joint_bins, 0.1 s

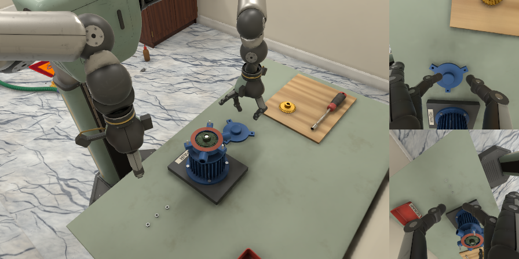R joints 134 38 -123 115 -73 28 7, 481 -210 225, 1 -1 -100, -91 42 -1, 32, tips 0 -25 145, 23 99 132, 0 24 146, -23 103 129. L joints 116 39 -127 110 -65 11 -23, 505 231 82, 1 0 -100, 100 0 1, 46, tips 0 33 145, 23 -95 135, 0 -31 146, -23 -95 135. Torso joints 702. Base. Camera 869 -401 761, -48 49 -73, 75 66 -5

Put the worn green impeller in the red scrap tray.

121 115 136 121 128 128 154 65 128 128 128 128 128 128 128 128 128 128 128 128 129 135 124 121 127 130 114 92 128 128 128 128 128 128 128 128 128 128 128 128 128 128 128 128
